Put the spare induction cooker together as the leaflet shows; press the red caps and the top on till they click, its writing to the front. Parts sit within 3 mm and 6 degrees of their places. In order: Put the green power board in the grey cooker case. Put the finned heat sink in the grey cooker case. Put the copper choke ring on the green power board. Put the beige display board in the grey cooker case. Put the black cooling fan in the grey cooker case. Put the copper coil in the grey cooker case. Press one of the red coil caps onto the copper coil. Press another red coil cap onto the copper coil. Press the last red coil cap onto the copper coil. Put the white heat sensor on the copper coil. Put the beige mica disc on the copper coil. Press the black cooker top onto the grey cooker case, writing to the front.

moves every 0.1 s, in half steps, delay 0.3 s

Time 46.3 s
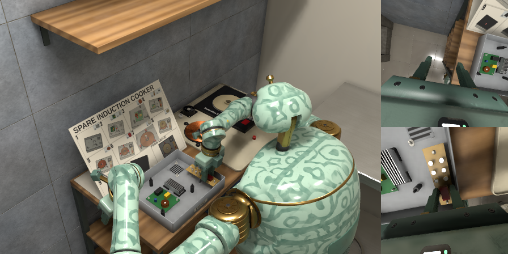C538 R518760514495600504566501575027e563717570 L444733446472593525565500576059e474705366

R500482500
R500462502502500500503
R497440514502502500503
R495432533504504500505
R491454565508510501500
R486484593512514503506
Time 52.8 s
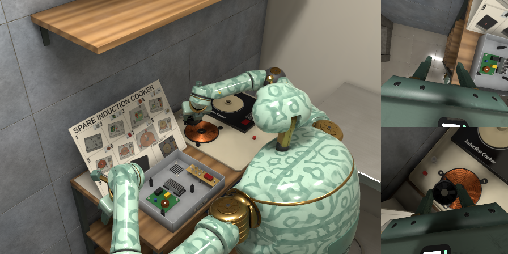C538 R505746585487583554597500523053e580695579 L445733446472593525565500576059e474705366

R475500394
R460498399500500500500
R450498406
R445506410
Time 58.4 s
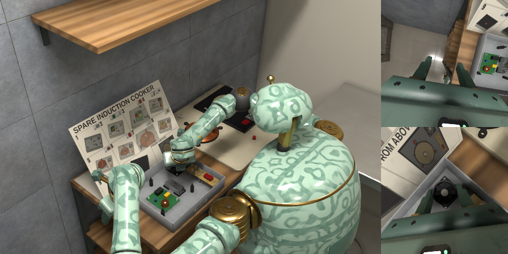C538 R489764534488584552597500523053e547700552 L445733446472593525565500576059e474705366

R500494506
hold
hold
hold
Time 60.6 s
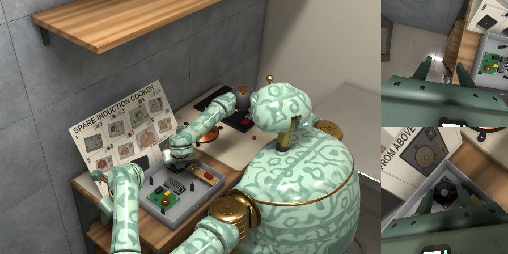C538 R489763535490586551597498523053e548699553 L445733446472593525565500576059e474705366

R501514508
R501518508
hold
R501518508
hold
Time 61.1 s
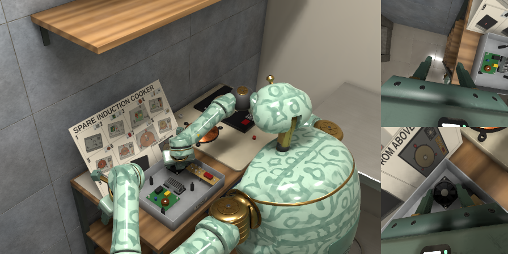C538 R489764536490585552597497523053e548699553 L445733446472593525565500576059e474705366

hold
R501510508
R501504508
R501498508
R501492508
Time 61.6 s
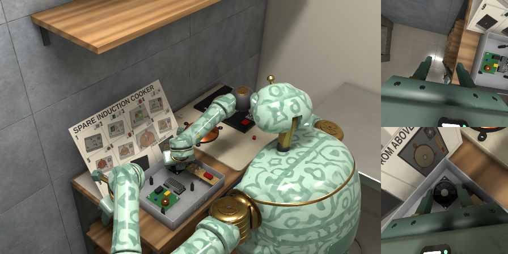C538 R489764535489585552597498523054e548700553 L445733446472593525565500576059e474705366

R500492504
R500494502
hold
hold
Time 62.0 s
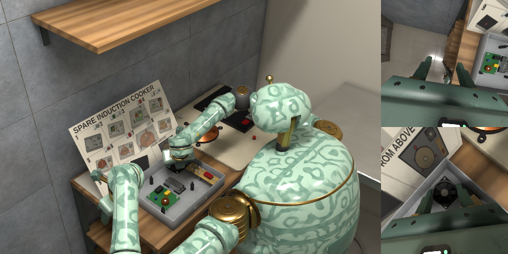C538 R489763536491585552597496523054e548699553 L444733446472593525565500576059e474706366

R500504502
R500506502
R500506502
hold
hold
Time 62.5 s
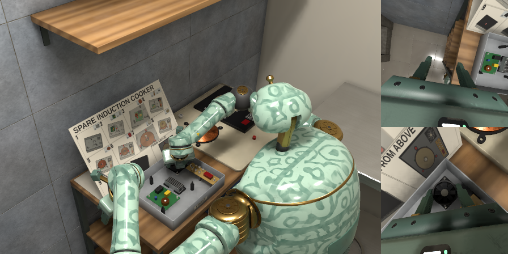C538 R489763536491585552597496523054e548699553 L445733446472593525565500576059e474705366

R500500502500500500511
hold
hold
hold
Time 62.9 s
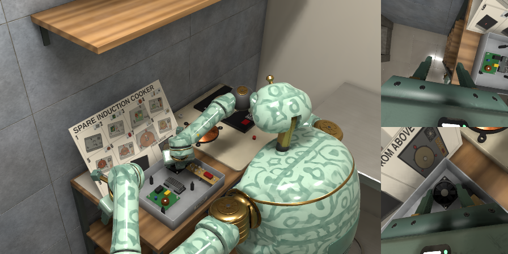C538 R489764536491585552597497523055e548699553 L445733446472593525565500576059e474705366

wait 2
R502482500 L509502517498504500500
R500462500 L521504536496508500496
R500440500 L533508560492514501500
R504430504500498498495 L542512575492518499497
R516438521497490492500 L547512584492520499500
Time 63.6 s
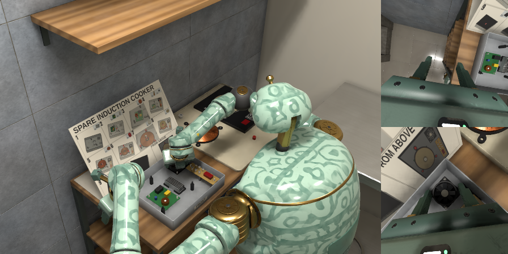C538 R489763536491585552597496523065e548698553 L445733447472593524566500575059e473706367

R527456536493480489495 L547510588490520499497
R536478545491472485500 L549510590490522499500
R538494549491470483495 L547512588492522499496
R540498549491470485500 L547512586492520499500
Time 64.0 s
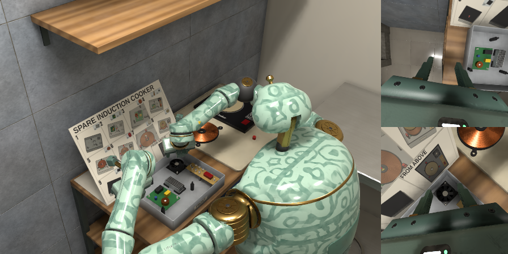C538 R490749538491586551596494527060e551689554 L453736462475594522575504566052e460709383

R540498549489468485495 L547512586492520497497
R540500549489468485500 L549512588494522497500
R538500549491468487495 L549512588494522497497
R538498549491468489500 L547510586494522498500
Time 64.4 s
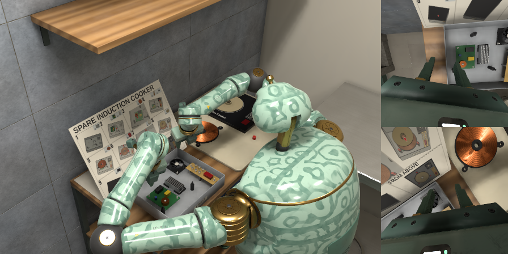C538 R498747548491590543587486547050e562687565 L464738482480596518584508553045e451711409

R540498549489468489494 L547510586494522498497
R540500549489468489500 L549510588494522497500
R538502549491468489495 L547512588496522496496
R538504549491468489500 L547512586496522496500
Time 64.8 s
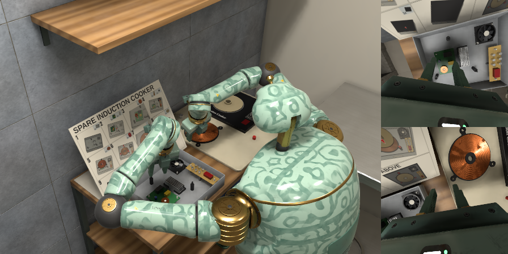C538 R506747559492594534571482568040e575687574 L474741501484598515592509539039e450710433

R538506547489468491500 L547512586496522496497
R538508547489466493500 L547514588496522496500
R538512549489466493500 L547516588496522494500
R540516549490466495500 L545520587498522494500
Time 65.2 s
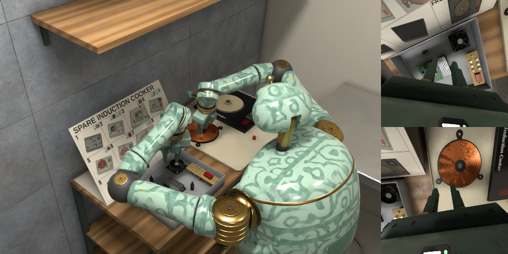C538 R515747570493597524550483585029e587688580 L484744521489599512597508522032e456709454

R538518549490466495500 L545522587498522496500e560512573
R540518549490466495500 L545524587498522496500
R538520547490466497500 L545526587498522494500
R538520547490466497500 L543528585498522494500
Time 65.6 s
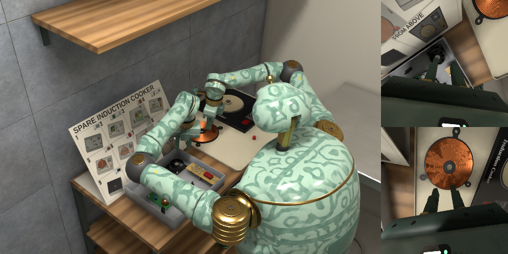C538 R523750581493599514526488596029e598690584 L495748540494599509600506506029e467708472

R536520545492468499500 L541528579498520496500
R529516536494474498500 L531524562500514496500
R520510524496482498500 L521516540502510498500
R509504509498492500500 L508508519502506498500
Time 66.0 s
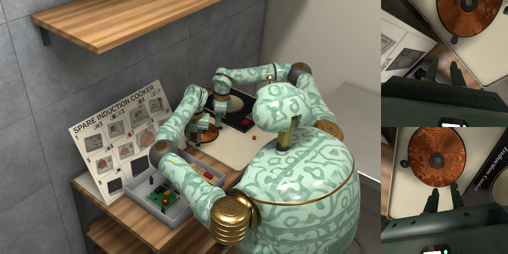C538 R531755591495600504501496600029e607694586 L505754558498600505599502489029e483709487

hold
R500498498500500500500
hold
hold
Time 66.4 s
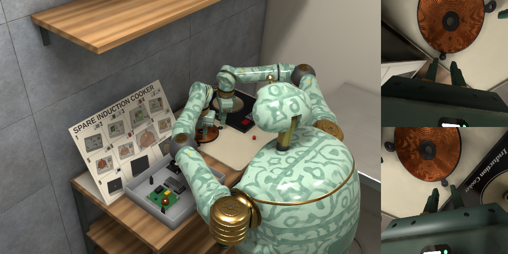C538 R536757597495600500487500599029e610696586 L510758568501600504598500481029e497709495

R502514500
R502530500500498500500
R502534500
R500530500
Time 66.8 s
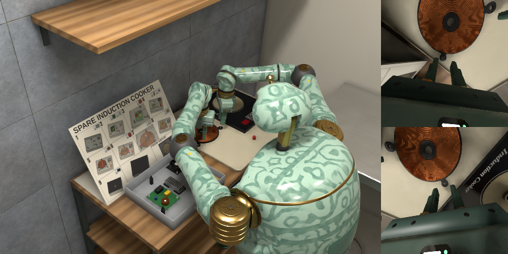C538 R536757597495600499487500599029e610696586 L510758568501600505598500481029e496710495

R500526498
R502522498
R502512500
hold
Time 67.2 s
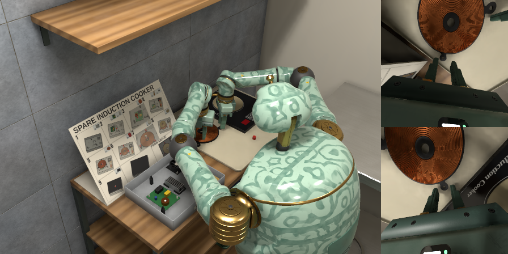C538 R536764597495600499486500599029e610699587 L510758568501600505598500481029e496710494

hold
hold
R500504498500500500472
hold
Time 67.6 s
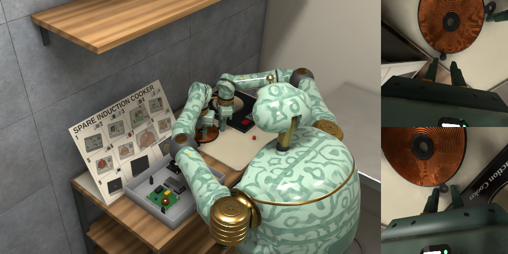C538 R536767597495600500486500599028e609700587 L510758568501600505598500481029e496710494

R502504498
hold
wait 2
R504504504 L502510504
R509502507 L504520506500498500500
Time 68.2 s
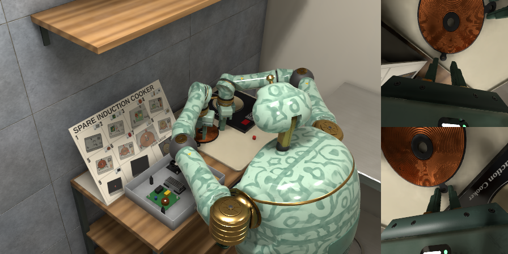C538 R536767597495600500486499599019e610700587 L510758568501600505598500481029e496710494

R511502511 L504526506
R511502509 L504522506
R508502505 L504512504502498500500
hold
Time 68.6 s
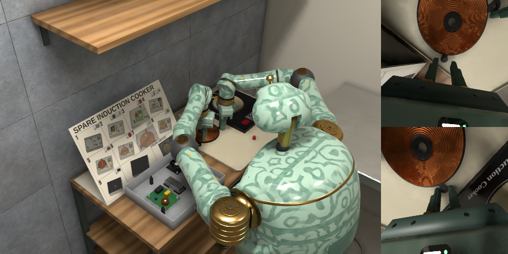C538 R537767598495600500486499599019e610700587 L510761569501600505598500482029e497711495

hold
hold
L504504496500496500500
L507508491500492500500
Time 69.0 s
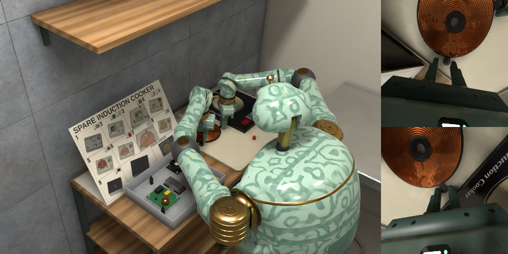C538 R538767600495600500486499599019e611700587 L511763569501600505598500483029e498713495

L507512491500492500500
L505516494500494500500
L504518498
L502516500
L502510498
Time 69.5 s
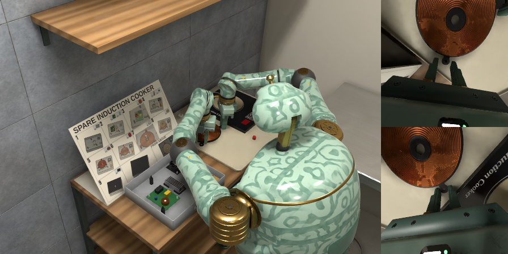C538 R538767600495600500486499599019e611700587 L512765568501600506599500487029e497714495

L500504498
hold
hold
L500504498498500500471
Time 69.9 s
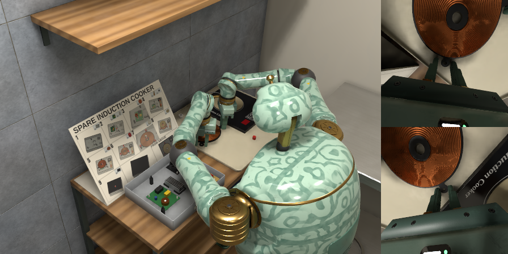C538 R538767600495600500486499599019e611700587 L512768568501600506599500488029e496716494

hold
L500504500500500500500
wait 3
R502478500 L500482498
R502452498 L500456498
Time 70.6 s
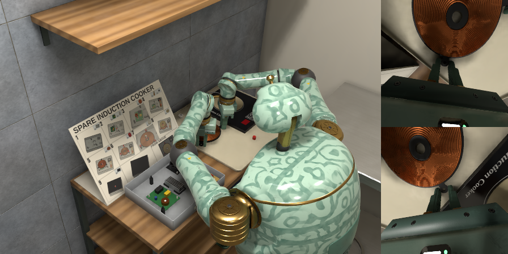C538 R538767600495600500486499599019e611700587 L512768568500600505599500488019e497716494

R505426494 L503430494
R515416487 L513420485e494460498
R534432469 L532434469
R552454452 L548458450498502502500
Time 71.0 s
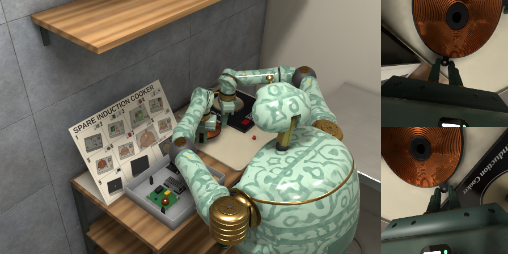C538 R538761600495600500486500599019e612698587 L512762568501600505599499488019e496713494

R553476433498502500500 L549480434
R540490421 L536494421498504500500
R507498415498500498500 L503500413
R477498416 L473502414e432518451
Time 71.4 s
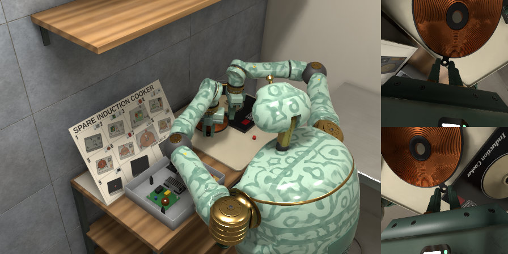C538 R546748592494600500487499599019e620693585 L520749560500600506599500488019e492707493

R461498417 L457502415
R457498417 L451502418498502502500
R455498417498500498500 L449500416
R453498418 L449500416
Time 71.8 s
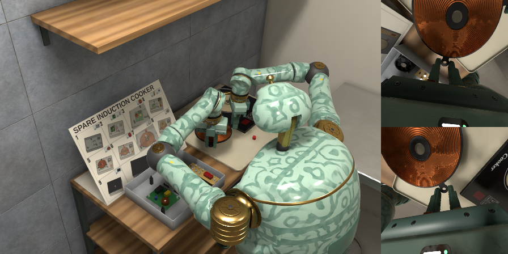C538 R545748574494600500489499599019e621692585 L519749543501600506599499486019e479710484

R453500420 L449500418
R453498420500498500500e423488486 L449500418e452508426
R455498419e420488480 L449500418498502502500
R455498419 L449500418
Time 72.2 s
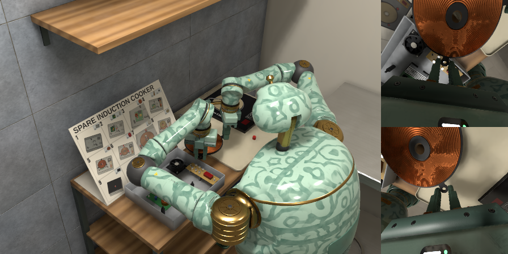C538 R535748557495600500490500599019e607691585 L509749526501600506599500485019e466712470

R455500419 L449502418
R455500419500500500500 L449500418
R455498419 L449500418
R453498418 L449500418498500502500
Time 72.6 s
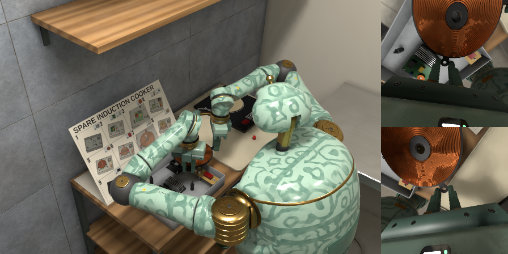C538 R525748540495600500490500599019e590689581 L498749509501600507599500484019e456714453

R453500420 L449500418
R455500419498498498500 L449500420498500502500
R460504423 L454504426
R464510431500500500500 L458512433498500502500
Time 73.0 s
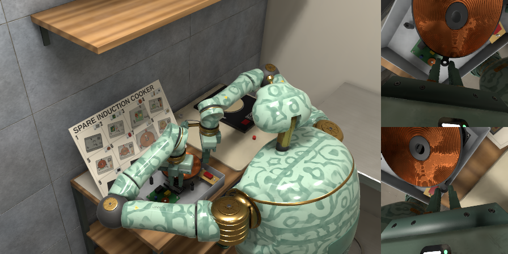C538 R514748523494600500491499600019e572688573 L488749492501600506599500484019e450713433

R476524454 L472524456
R490532477 L486532477
R500522494 L496522494
R502506498 L498506498
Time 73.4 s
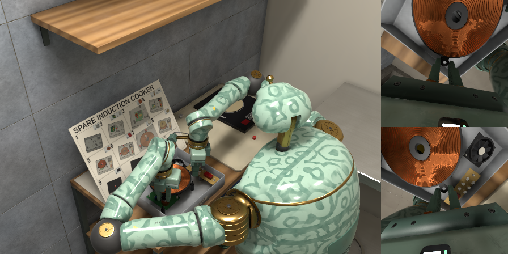C538 R505750508495600500492499600019e558689562 L479751477501600506598500483019e450713411

hold
hold
R504510498 L500504502500502502500
R504518498500500498500 L500508504
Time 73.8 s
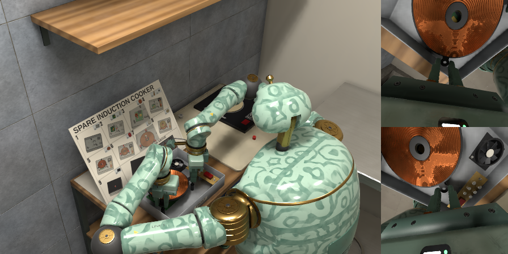C538 R504754507494600500492499600019e556692560 L478755476501600505599500483019e451715407

R504512498 L500506502500502500500
hold
R502500498
hold
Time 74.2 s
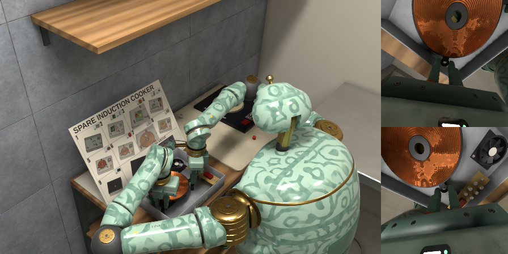C538 R505756507495600500493500600019e555693560 L478756476500600505598500482019e451715408

hold
R502498500 L502496502
R502496502 L502494504
hold
hold
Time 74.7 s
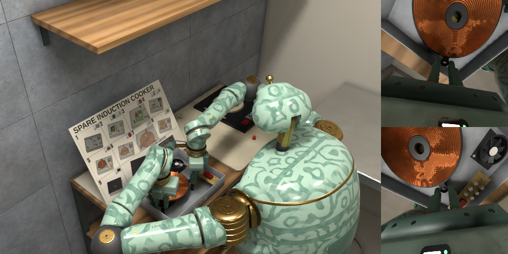C538 R505756506495600500493500600019e555694561 L478757476501600505598500481019e451715407

hold
R500504498 L500504500
R500510496 L500510500
R500514496 L500512498
R502514496 L502514498
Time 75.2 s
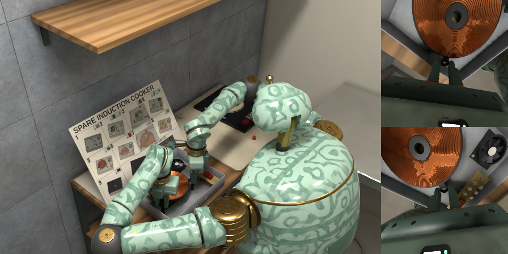C538 R505756507495600500493500600019e556693561 L478756477501600505598500481019e451715408

R502518498 L502516500
R502522498 L502520500
R502524498498498498500 L502522500
hold
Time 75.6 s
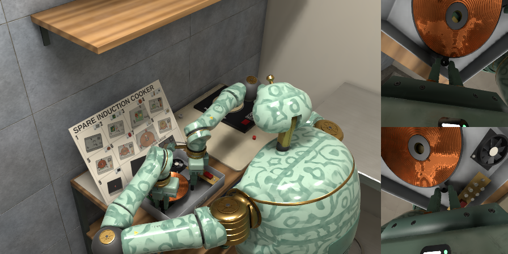C538 R505758507494600501493499600019e555694560 L478758477500600506598501482019e451716407

hold
hold
R502508498 L502506498
R502498498 L502498498
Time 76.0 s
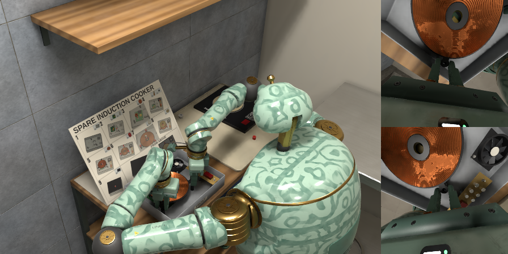C538 R505758507493600500493499600019e555695561 L478759477500600506598501482020e451716407

R502488498 L502488498
R502480498 L502480498
L502484500
hold
